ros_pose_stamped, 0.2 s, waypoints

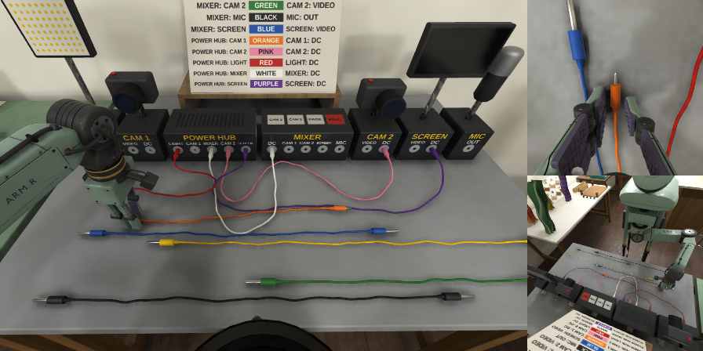R 574 291 843, 0 5 -100, 100 -9 0, 23. Base. Head 0 46. Camera 237 0 1321, 70 0 -72, 0 -100 0
pose: {position: {x: 0.5745, y: 0.2908, z: 0.8428}, orientation: {x: -0.737, y: -0.676, z: -0.020, w: 0.018}}
gripper: {position: 0.0226}
base: {forward: 0.0000, left: 0.0000, turn_left: 0.000}
head: {pan: -0.001, tilt: 0.801}

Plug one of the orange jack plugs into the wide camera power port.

pose: {position: {x: 0.5745, y: 0.2908, z: 0.8398}, orientation: {x: -0.737, y: -0.676, z: -0.020, w: 0.017}}
head: {pan: -0.002, tilt: 0.799}
